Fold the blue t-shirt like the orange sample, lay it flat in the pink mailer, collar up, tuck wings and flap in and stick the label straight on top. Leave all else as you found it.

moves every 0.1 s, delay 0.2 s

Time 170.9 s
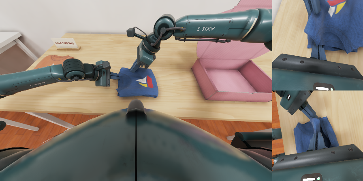C555 R495580336450587504502496600004e593523307 L480591337562564545499558418002e379552279 E500555

R500498498 L499500495
L499500497
hold
L500500499
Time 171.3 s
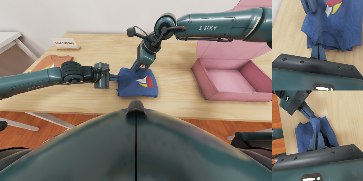C555 R495579335450587504502496600004e593522306 L480591334562564545499559419002e378553277 E500555

hold
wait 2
R500500499
hold
hold
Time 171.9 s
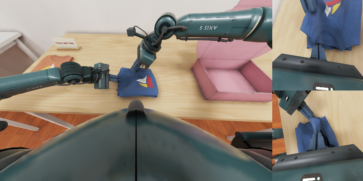C555 R495579335450587504502496600004e593522306 L480591334562564545499559419002e377552277 E500555

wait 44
R500500501
R500502503
R499505505
R497508508
R497510511
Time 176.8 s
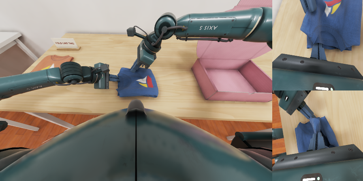C555 R495579335450587504502496600004e593522306 L480591334562564545499559419002e377552277 E500555

R497510511
R498509509
R498508508
R498507507 L500500500500500500510
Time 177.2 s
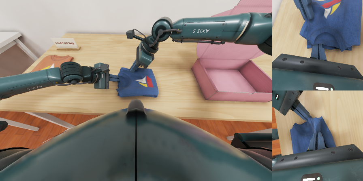C555 R494583339450587504502497600004e591525308 L480591334562564545499559419002e377552277 E500555

R498506504 L500500501500500500505
R499505503 L500499501500500500504
R500505503 L500499502
R500505502 L500499502501500500509
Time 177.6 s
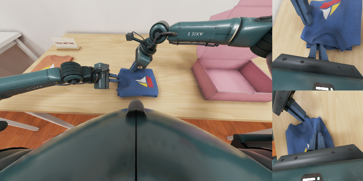C555 R493586342450587504502496600004e589527309 L480591334562564545499559419008e377552277 E500555

R499504501 L500498502
R499504501 L500498502500500500500
R500504501 L498498502
R500504501 L495499500
